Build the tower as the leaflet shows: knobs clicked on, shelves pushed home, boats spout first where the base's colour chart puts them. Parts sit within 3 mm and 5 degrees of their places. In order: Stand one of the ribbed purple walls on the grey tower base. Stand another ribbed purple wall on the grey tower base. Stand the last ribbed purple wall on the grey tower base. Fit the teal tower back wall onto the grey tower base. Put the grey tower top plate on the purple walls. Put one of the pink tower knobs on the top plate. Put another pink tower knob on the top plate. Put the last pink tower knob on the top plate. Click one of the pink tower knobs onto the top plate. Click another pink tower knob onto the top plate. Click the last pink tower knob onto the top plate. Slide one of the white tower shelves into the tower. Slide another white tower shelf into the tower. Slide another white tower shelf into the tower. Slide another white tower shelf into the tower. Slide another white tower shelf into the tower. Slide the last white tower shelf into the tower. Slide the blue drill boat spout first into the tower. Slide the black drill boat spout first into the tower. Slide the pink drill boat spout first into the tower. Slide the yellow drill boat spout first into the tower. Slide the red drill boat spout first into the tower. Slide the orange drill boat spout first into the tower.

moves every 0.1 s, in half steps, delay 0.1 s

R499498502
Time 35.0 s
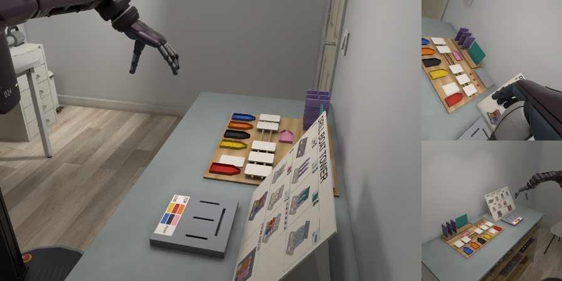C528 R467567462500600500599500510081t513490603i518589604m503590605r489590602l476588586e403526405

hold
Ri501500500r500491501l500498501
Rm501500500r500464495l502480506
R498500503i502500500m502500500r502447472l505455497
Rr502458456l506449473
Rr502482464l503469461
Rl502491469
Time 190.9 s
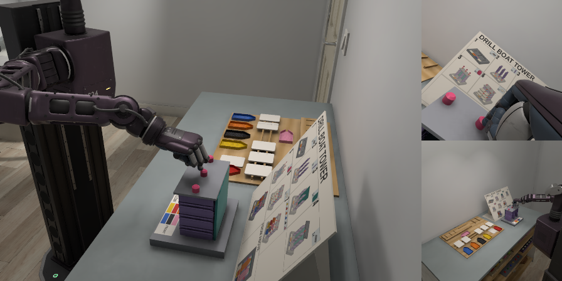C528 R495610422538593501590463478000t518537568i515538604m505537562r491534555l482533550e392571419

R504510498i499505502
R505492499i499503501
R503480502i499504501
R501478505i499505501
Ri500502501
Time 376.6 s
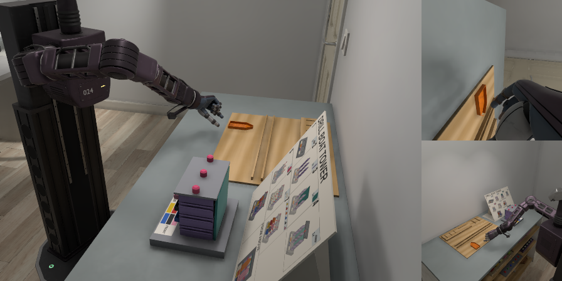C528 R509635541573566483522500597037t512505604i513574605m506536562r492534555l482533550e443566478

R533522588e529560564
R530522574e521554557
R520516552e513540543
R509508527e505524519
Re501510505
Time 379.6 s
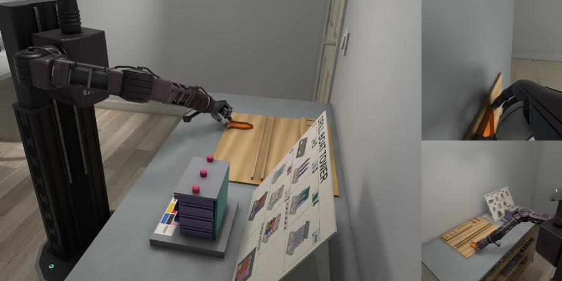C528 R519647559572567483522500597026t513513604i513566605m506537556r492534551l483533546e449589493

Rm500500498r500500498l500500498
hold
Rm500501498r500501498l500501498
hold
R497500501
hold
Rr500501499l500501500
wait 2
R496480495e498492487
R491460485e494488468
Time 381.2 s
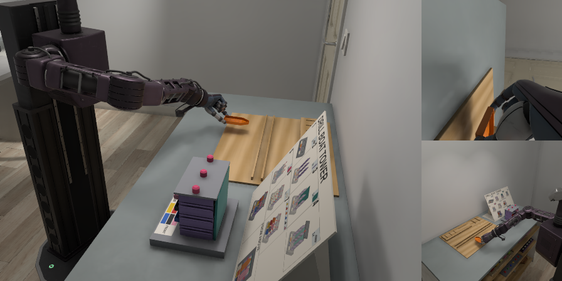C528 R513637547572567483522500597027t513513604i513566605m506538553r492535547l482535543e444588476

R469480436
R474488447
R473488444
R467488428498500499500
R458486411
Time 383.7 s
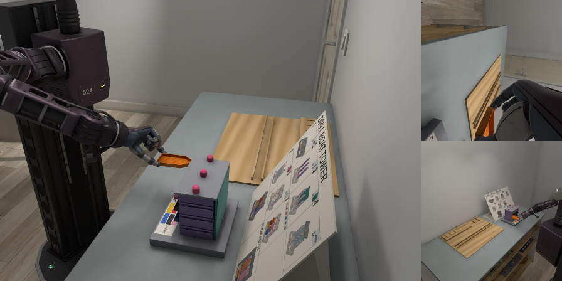C528 R468623452576563484521499598027t513513604i513566605m506538553r492535547l482535543e374560433

R485488432e473522495
R494490449e486520496
R500494474
hold
R502498501
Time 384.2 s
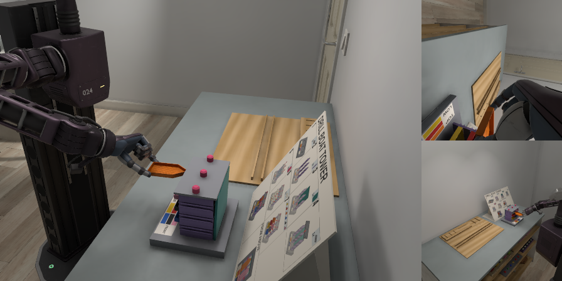C528 R465620438577562484521499598027t513513604i513566605m506538553r492535547l482535543e369565432

hold
R503498502
R514498499499500502500
R528498496e525508497
R542500493501500503500e535516496
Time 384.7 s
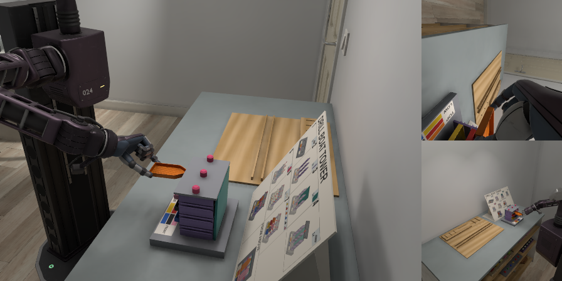C528 R467620437576563484521499598027t513513604i513566605m506538553r492535547l482535543e370564432

R548502490e544518497
R553500490e548518499
R553500490e549520500
R547500491
R537500492499502502500
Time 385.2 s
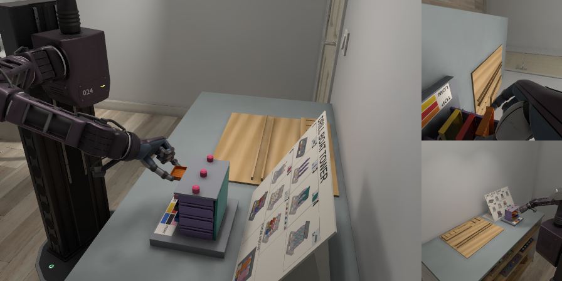C528 R480621434575564485521499598027t513513604i513566605m506538553r492535547l482535543e382569432

R529500494
R521502496501500503500t500509499i501490499r500501500
R512500500t500503500i500497500
Rt500499500i500501500r500499500
Rt500497500i500503500r500499500
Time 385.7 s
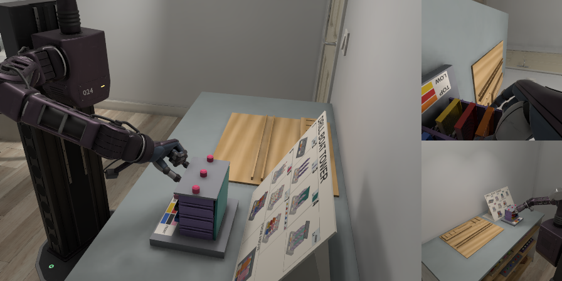C528 R486621432574565484522499598028t512512604i513567605m506538553r492536547l482535543e390570433

Rt500497500i500503500
hold
Rt500498500m500499503r500500501l500499502
Rm500500505r500499505l500499503
Rm500500505
Rm500500505l501498503
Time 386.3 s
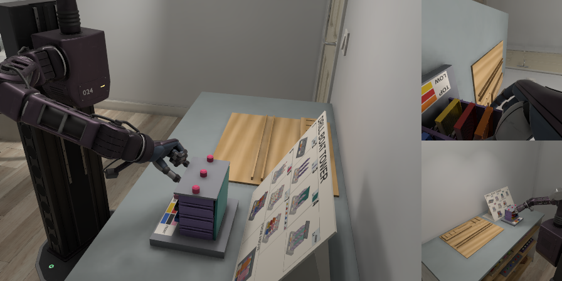C528 R486621433574565484522499598033t512508604i513570605m506537555r492534549l482534545e390570433

Rm500500504r500500502l501498503
Rm500500504
Rr500500502
R497498505
R481496507r500500502l500501501
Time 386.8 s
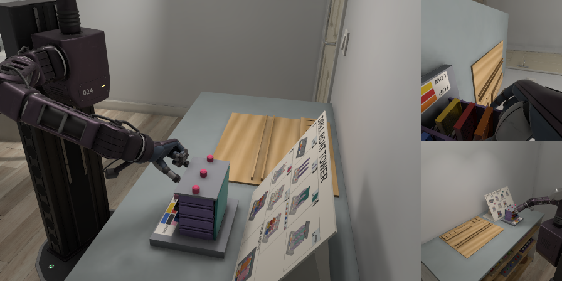C528 R486621433574565484522499598033t512508604i513570605m506537562r492534554l482532549e390570433

R463492508499500502500
R450482502500500507500e451486496
R448474497503500511500t500494500i500506500e455490496
R454472491503500514500t500483499i500518499e462494498
R462470486502500515500t500483499i500517498e475494499
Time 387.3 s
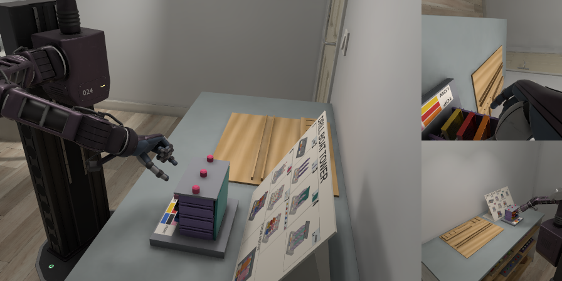C528 R475617432571569485522499598038t512505605i513574606m506537562r492534555l482533550e381567432

R465466481503502518500e483488501
R464462478503502518500e483490501
R466466479503500518500
R471472482502500515500
R485482491
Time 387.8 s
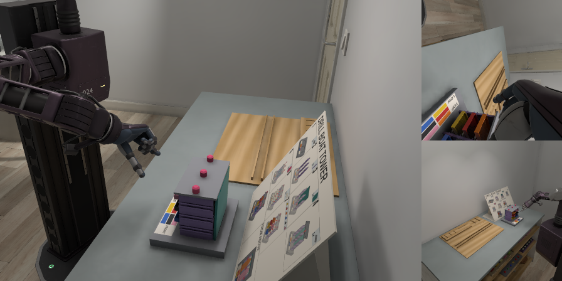C528 R466609427559580486523500597059t512490603i513585605m506537562r492534555l482533550e376565432

hold
hold
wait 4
R501498505
hold
R501498503
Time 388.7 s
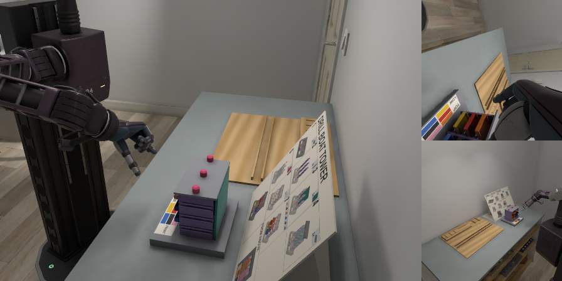C528 R465608426557581486523500597059t512490603i513585605m506537562r492534555l482533550e376563432

hold
R501502503t500505501i500495500
R507510504499504495500t500511501i500495500
R514518504497506486500t500508501i500497500
R517524503495506481500t500505500i500502499
R520526503494506480500t500503500i500503498
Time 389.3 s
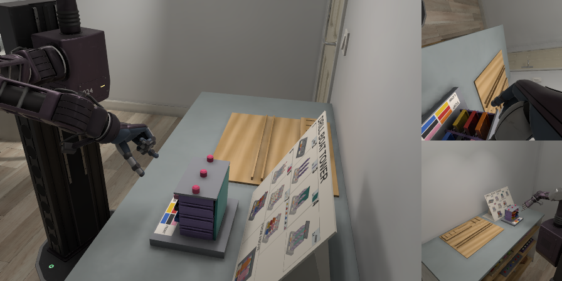C528 R466610426560578484525500597046t512499605i513577607m506537562r492534555l482533550e375565432

R521528504494506480500i500504498
R521528504494506480500t500503500i500505499
R521528504494508480500t500507501i501500500m500500498r499500499l500500499
R521528504494508480500t500501500i500503498m499500500r499500500l500500501
R522526502494506482500t500498500l500500501
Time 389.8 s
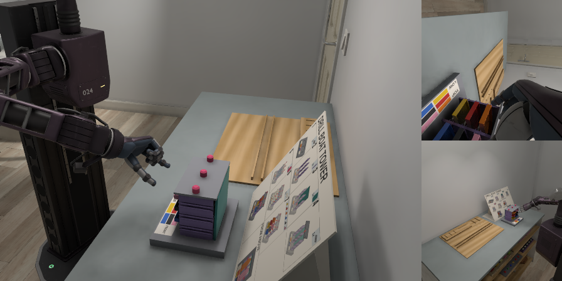C528 R472617426572565477531500595042t512504605i513579607m506537562r492534555l482533549e373572431

R526522500496502488500i499501499
R526514500t500499500
R522508499t500506500i500494501m500500499r500500499l500500499
R515502498t500500499i500497500m501500500r501500500l501500500
R512500500t500502500i500497500
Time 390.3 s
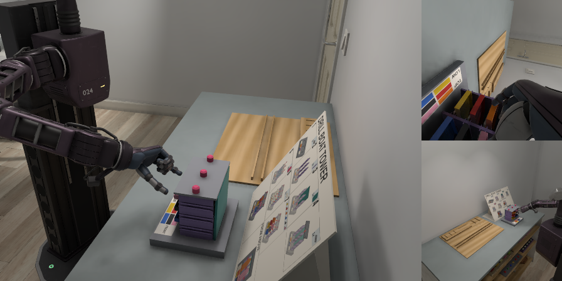C528 R479622425577558473533500594041t512504605i512578606m505537562r491534555l482533550e377577430

R506498501t500497500i500501499
hold
hold
hold
hold
R480492506501500503500
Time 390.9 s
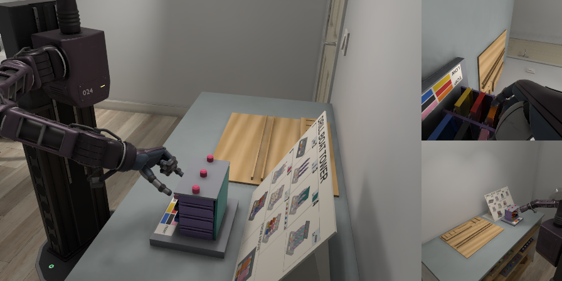C528 R480622425577558473533500594042t512503605i512577605m506537562r492534555l483533550e379577430

R460486511501498505500t500494500i500505500
R453476511504496512500t500487499i500512499
R459468506506494520500
R470468503507492523500
R478470501506494520500
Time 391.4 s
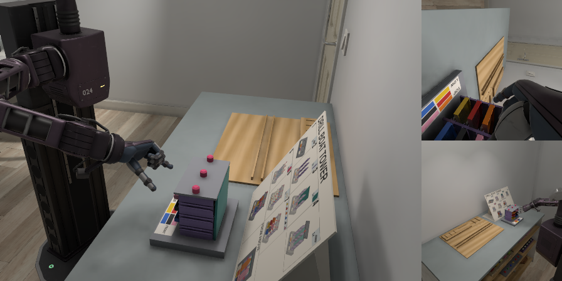C528 R472618426573565477530500595058t512492604i512588604m506537562r492534555l483533550e373573431

R481468500506494520500
R478464501505492522500e513466506
R481466500505492522500
R486470501504496516500
R492482502504498509500
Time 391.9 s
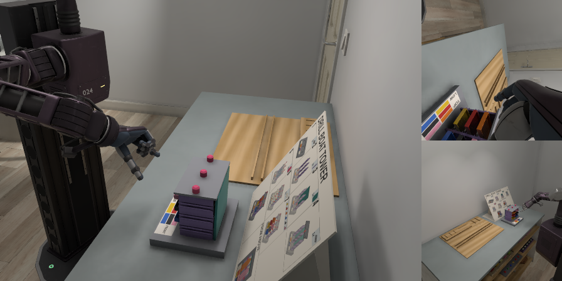C528 R466610426560578485524500597060t512490603i512589604m506537562r492534555l483533550e375565432

hold
hold
hold
hold
hold
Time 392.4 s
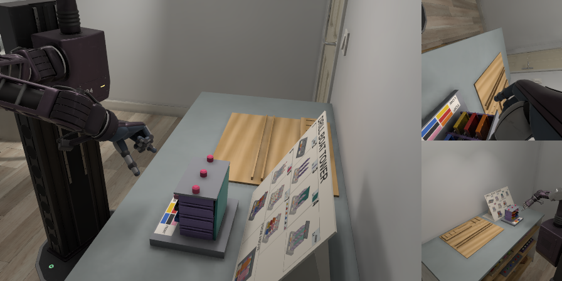C528 R464608426557581487523499597060t512490603i512589604m506537562r492534555l483533550e376563432

hold
hold
hold
hold
hold
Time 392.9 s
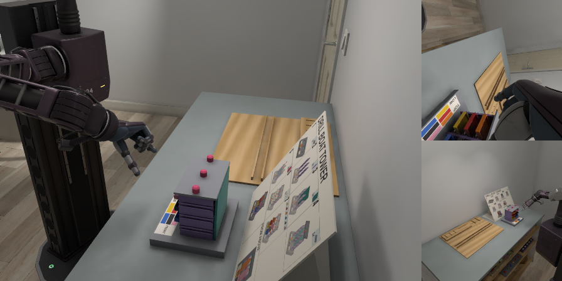C528 R464608426557581487523499597060t512490603i512589604m506537562r492534555l483533550e376563432

done
